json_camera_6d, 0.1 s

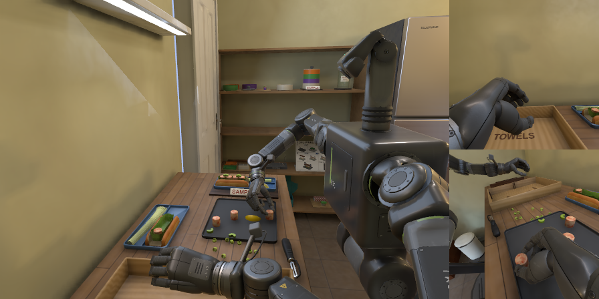R 167 234 1062, 50 81 -31, -73 20 -66, 13, tips 15 27 124, 15 65 125, 6 44 71, -10 41 63, -21 40 58. L -117 254 611, -54 41 74, 81 50 31, 29, tips 15 -25 125, 21 -69 126, 4 -69 125, -12 -70 121, -27 -72 109. Base. Camera 1404, -2 -97 -26
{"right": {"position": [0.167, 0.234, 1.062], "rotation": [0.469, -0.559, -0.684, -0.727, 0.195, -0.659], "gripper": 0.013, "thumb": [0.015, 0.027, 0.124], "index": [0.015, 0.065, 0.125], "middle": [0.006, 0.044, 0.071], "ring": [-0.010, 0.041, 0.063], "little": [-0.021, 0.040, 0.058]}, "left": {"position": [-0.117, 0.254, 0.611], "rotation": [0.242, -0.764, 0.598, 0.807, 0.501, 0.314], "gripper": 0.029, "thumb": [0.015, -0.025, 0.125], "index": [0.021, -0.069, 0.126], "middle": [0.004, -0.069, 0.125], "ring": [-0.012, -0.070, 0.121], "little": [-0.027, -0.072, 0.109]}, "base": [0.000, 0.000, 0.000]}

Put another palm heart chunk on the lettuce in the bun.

{"right": {"position": [0.156, 0.214, 1.054], "rotation": [0.456, -0.556, -0.695, -0.745, 0.190, -0.640], "gripper": 0.000, "thumb": [0.016, 0.033, 0.123], "index": [0.016, 0.059, 0.124], "middle": [0.006, 0.044, 0.068], "ring": [-0.010, 0.041, 0.061], "little": [-0.020, 0.039, 0.056]}, "left": {"position": [-0.117, 0.254, 0.611], "rotation": [0.241, -0.764, 0.598, 0.807, 0.500, 0.314], "gripper": 0.029, "thumb": [0.015, -0.025, 0.125], "index": [0.021, -0.069, 0.125], "middle": [0.004, -0.068, 0.125], "ring": [-0.012, -0.069, 0.121], "little": [-0.027, -0.072, 0.109]}, "base": [0.000, 0.000, 0.000]}
